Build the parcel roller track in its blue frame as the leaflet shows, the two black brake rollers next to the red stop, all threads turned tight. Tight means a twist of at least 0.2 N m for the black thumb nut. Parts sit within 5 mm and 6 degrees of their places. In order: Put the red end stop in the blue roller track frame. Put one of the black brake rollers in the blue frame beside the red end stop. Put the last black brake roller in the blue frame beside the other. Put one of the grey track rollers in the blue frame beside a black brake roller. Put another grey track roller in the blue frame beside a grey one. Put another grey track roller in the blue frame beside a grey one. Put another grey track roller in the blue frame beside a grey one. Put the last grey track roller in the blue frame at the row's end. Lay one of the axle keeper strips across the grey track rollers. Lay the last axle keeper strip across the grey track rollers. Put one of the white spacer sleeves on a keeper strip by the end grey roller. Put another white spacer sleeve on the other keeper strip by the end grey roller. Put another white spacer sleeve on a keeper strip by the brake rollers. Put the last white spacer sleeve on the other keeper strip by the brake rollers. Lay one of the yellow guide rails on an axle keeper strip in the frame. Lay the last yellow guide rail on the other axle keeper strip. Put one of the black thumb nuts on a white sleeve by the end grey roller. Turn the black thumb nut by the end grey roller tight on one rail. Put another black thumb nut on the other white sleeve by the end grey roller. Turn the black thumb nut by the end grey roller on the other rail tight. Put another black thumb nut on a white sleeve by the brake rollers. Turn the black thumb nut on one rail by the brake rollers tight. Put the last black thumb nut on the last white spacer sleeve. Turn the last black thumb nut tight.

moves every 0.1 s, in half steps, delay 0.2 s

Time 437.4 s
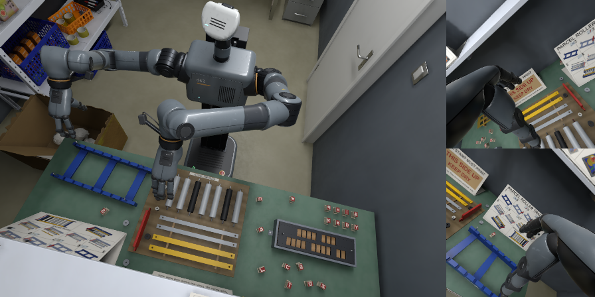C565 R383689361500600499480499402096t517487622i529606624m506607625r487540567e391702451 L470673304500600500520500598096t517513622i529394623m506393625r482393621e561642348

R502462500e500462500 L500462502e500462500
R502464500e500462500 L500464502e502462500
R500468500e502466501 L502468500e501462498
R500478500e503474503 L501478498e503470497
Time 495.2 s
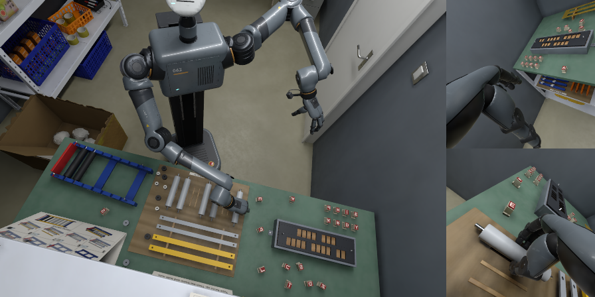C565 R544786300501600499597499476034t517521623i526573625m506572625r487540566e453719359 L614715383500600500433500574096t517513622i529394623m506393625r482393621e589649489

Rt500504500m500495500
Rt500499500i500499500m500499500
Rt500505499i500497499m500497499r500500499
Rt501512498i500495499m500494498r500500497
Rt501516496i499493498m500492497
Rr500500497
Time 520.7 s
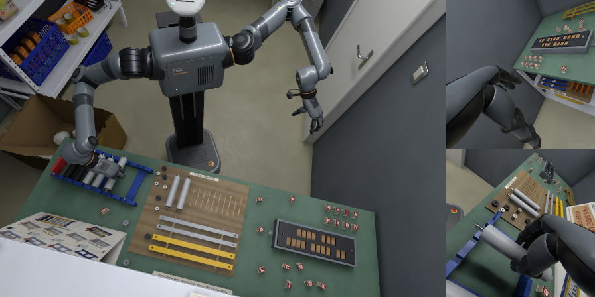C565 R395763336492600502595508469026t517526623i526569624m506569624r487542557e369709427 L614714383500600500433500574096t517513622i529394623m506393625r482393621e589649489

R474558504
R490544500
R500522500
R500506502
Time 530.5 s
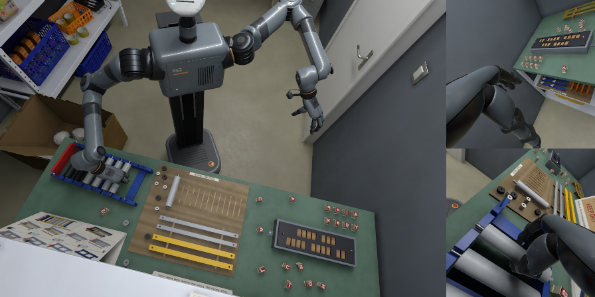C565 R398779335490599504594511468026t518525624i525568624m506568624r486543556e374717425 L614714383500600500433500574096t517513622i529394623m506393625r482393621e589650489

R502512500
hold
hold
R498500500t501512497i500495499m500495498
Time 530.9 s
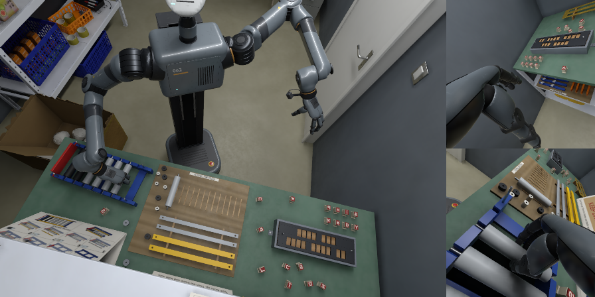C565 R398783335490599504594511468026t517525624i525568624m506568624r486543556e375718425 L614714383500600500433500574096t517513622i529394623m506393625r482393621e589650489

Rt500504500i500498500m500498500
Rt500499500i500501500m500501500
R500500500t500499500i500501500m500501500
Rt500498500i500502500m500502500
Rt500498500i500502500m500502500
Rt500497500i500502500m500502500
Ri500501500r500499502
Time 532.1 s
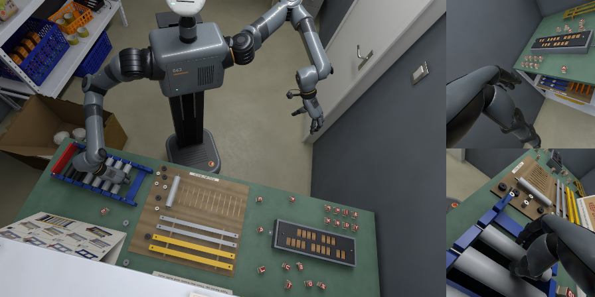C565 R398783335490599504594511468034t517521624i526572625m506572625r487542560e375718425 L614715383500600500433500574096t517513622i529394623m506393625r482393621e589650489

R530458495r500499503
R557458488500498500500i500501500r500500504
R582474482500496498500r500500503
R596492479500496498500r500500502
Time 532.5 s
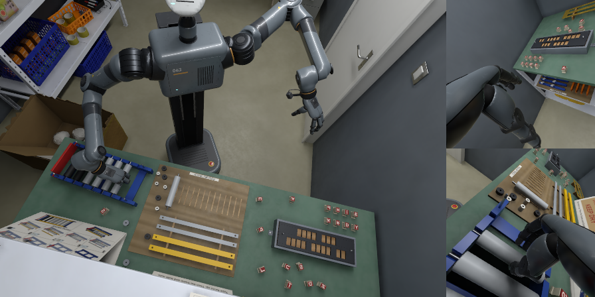C565 R401777334490599504594511468035t517521624i526572625m506572625r487540563e374717425 L614714383500600500433500574096t517513622i529394623m506393625r482393621e589650489

R604500477500496498500
R605500477498496499500r500500501
R604498477497496497500
R602498479497496497500
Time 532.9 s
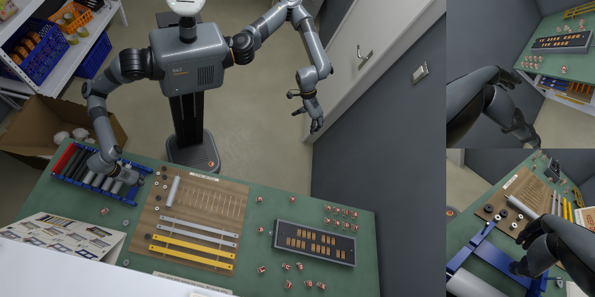C565 R420774330491600503595510471035t517521624i526573625m506572625r487540566e376720417 L614714383500600500433500574096t517513622i529394623m506393625r482393621e589650489

R604500479500496498500
R604500477500496498500e545530446
R597500477497496497500e548530451
R588502481497496497500
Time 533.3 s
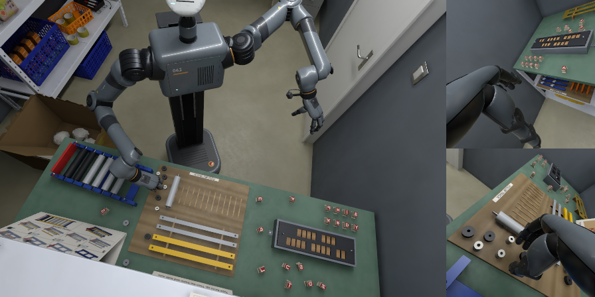C565 R442774325492600502596509473035t517521624i526573625m506572625r487540566e382726406 L614714383500600500433500574096t517513622i529394623m506393625r482393621e589650489

R561512489
R534518494500498498500
R512514497
R502506500
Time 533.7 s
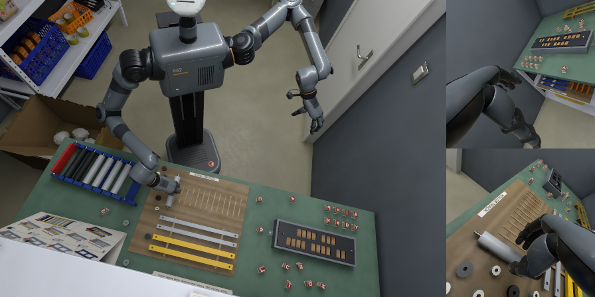C565 R461775320493600501597507476035t517521624i526573625m506572625r487540567e391731397 L614715383500600500433500574096t517513622i529394623m506393625r482393621e589650489

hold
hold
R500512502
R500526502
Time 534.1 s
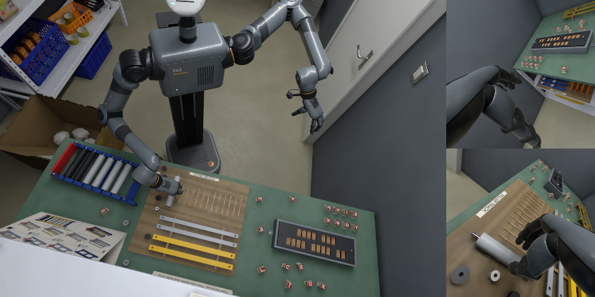C565 R462777320494600501597506476035t517521624i526573625m506572625r487540567e392732396 L614714383500600500433500574096t517513622i529394623m506393625r482393621e589650489

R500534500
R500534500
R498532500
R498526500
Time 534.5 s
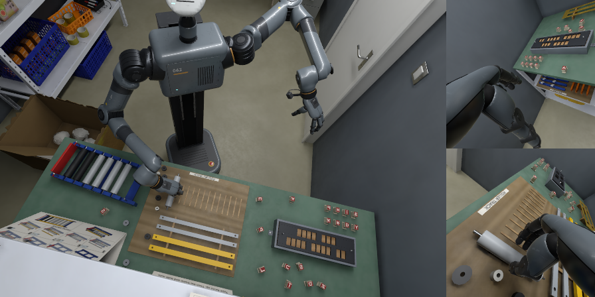C565 R462781320494600501597506476035t517521624i526573625m506572625r487540567e393732397 L614714383500600500433500574096t517513622i529394623m506393625r482393621e589650489

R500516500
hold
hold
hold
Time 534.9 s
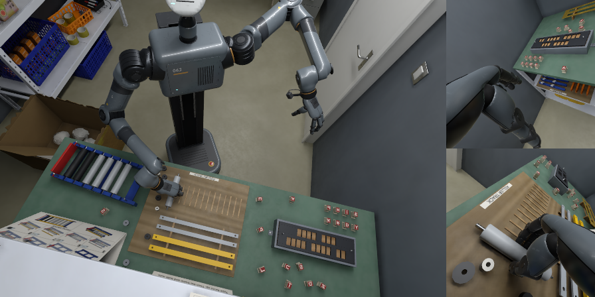C565 R462787320494600501597507476035t517521624i526573625m506572625r487540567e394733398 L614714383500600500433500574096t517513622i529394623m506393625r482393621e589650489

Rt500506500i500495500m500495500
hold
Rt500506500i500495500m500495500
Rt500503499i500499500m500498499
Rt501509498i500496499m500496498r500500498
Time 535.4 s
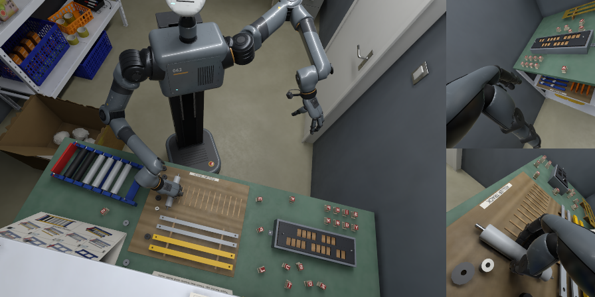C565 R462787320494600501597506476029t517524624i526570625m506569625r487540567e394733398 L614715383500600500433500574096t517513622i529394623m506393625r482393621e589650489

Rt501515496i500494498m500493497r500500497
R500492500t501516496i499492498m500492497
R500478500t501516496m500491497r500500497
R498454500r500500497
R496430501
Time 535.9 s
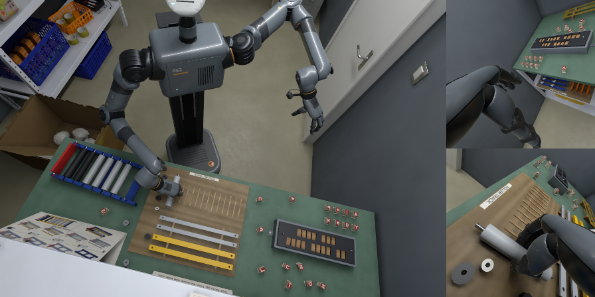C565 R462786320494600501597506476027t517526624i526569624m506569624r487540564e394733398 L614714383500600500433500574096t517513622i529394623m506393625r482393621e589650489

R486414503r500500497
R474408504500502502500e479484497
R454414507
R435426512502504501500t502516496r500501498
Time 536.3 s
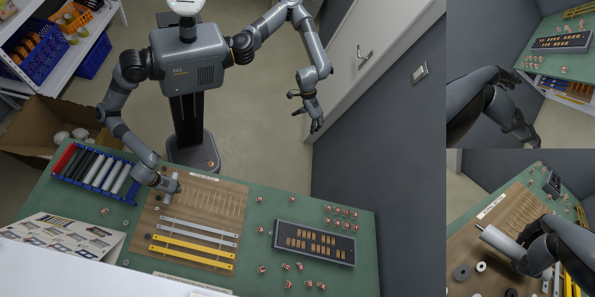C565 R460771321493600501597506476027t517526624i526569624m506569624r487540560e390731397 L614715383500600500433500574096t517513622i529394623m506393625r482393621e589650489

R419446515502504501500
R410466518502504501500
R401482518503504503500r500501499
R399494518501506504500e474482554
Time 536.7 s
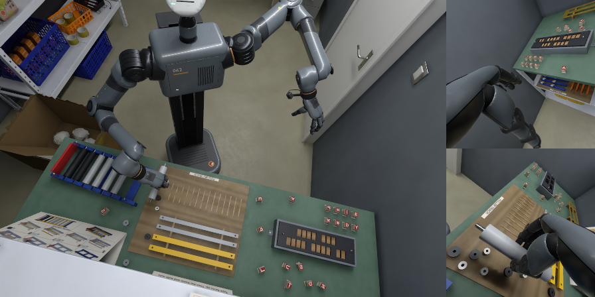C565 R446756323493600501596507473027t517526624i526569624m506569624r487541558e383726401 L614715383500600500433500574096t517513622i529394623m506393625r482393621e589650489

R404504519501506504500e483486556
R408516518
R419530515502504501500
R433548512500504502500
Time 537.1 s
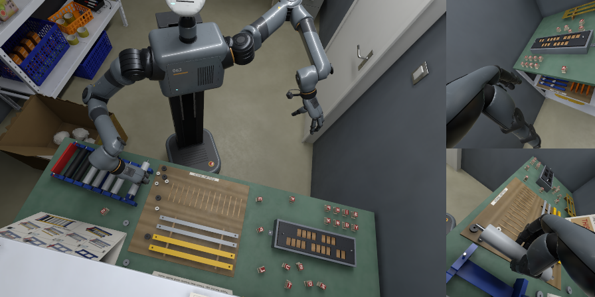C565 R425756328491600502595509470026t517526624i526569624m506569624r487542557e377722412 L614714383500600500433500574096t517513622i529394623m506393625r482393621e589650489

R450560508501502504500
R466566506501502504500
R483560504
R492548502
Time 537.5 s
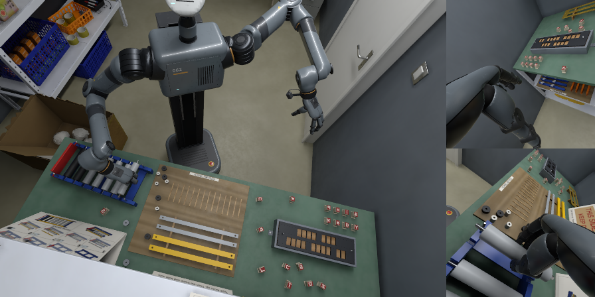C565 R412767330490599503594511468026t517526624i526569624m506569624r487542557e376720420 L614714383500600500433500574096t517513622i529394623m506393625r482393621e589649489

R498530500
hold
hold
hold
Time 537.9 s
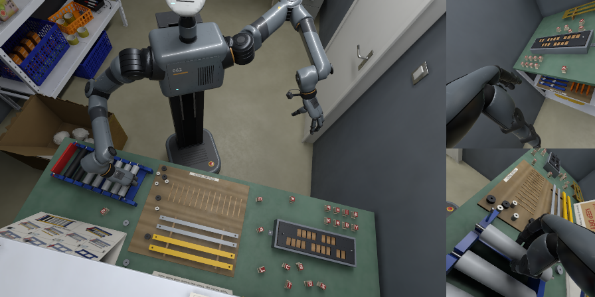C565 R410776330489599503594511468026t517526624i526569624m506569624r487542557e378722421 L614714383500600500433500574096t517513622i529394623m506393625r482393621e589649489

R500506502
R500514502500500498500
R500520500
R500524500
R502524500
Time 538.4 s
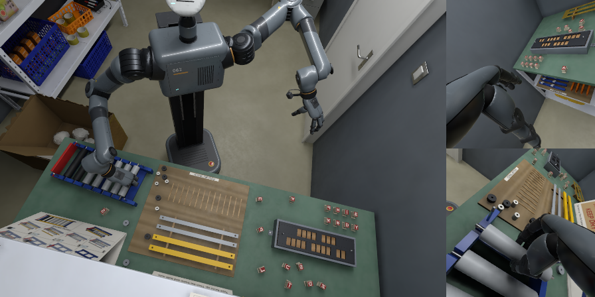C565 R410777331489599503594511468026t517526624i526569624m506569624r487542557e378722421 L614714383500600500433500574096t517513622i529394623m506393625r482393621e589649489

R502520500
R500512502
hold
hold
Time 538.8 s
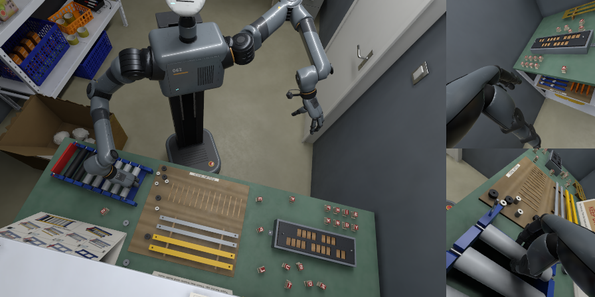C565 R410782331490599503594511468026t517526624i526569624m506569624r487542557e379723421 L614714383500600500433500574096t517513622i529394623m506393625r482393621e589649489

hold
Rt501508498i500496499m500496499
Rt499500500i500499500m500499500
Rt500499500i500501500m500501500
Rt500499500i500502500m500502500
R500500500t500499500i500503500m500503500
Rt500498500i500503500
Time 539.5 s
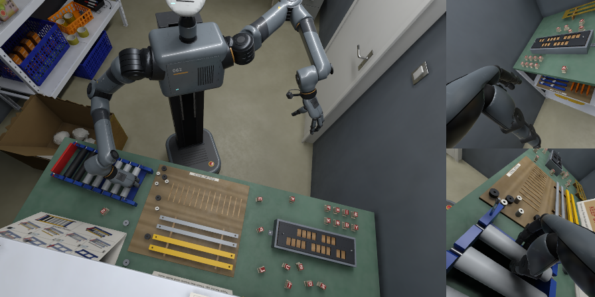C565 R410783331490599503594511468030t517523624i526570625m506570625r487542557e379723421 L614714383500600500433500574096t517513622i529394623m506393625r482393621e589649489

Ri500501500
hold
R500490500t500499500r500499504
R500476498r500498506
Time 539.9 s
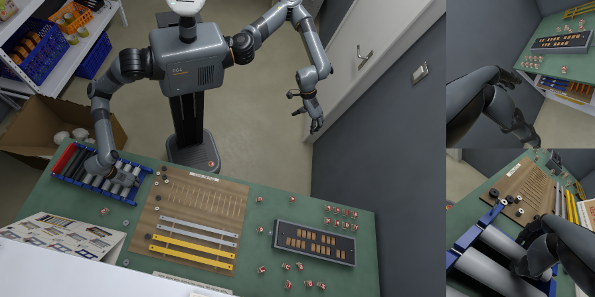C565 R410783331490599503594511468034t517522624i526572625m506572625r487542557e379723421 L614714383500600500433500574096t517513622i529394623m506393625r482393621e589649489

R512464491502506500500r500498507
R534460479501518498500r500499505
R556466466500526498500r500500503
R568484459498532499500r500500502e532532480
